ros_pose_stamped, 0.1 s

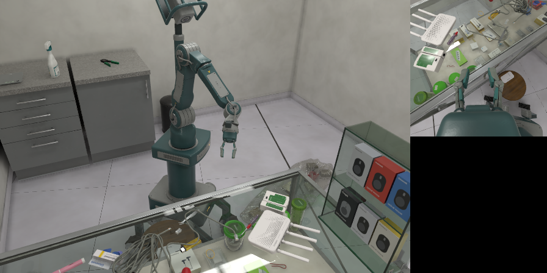R 392 -341 152, 18 -78 -60, -97 -23 0, 34. Base. Camera 716 -1396 937, -32 78 -53, 93 38 0
pose: {position: {x: 0.3918, y: -0.3407, z: 0.1525}, orientation: {x: 0.700, y: -0.556, z: 0.351, w: 0.280}}
gripper: {position: 0.0344}
base: {forward: 0.0000, left: 0.0000, turn_left: 0.000}

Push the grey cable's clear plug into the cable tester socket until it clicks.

pose: {position: {x: 0.3919, y: -0.3401, z: 0.1526}, orientation: {x: 0.700, y: -0.556, z: 0.351, w: 0.280}}
base: {forward: 0.0063, left: -0.0072, turn_left: 0.005}
